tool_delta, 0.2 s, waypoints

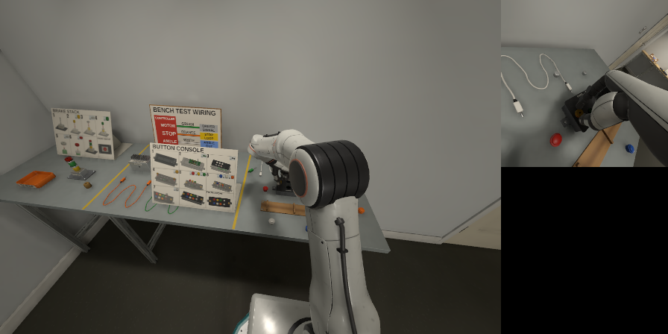R 156 647 639, 1 100 1, 93 -1 37, 0, tips 11 51 177, 34 80 179, 10 63 98, -14 59 88, -31 58 79. Base. Head 8 41. Camera 1578, 0 66 75, 100 0 0

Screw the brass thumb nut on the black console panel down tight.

R500499501500500500500t511506498i493492496m500500499r500500500l500500499 B500500500 E499500
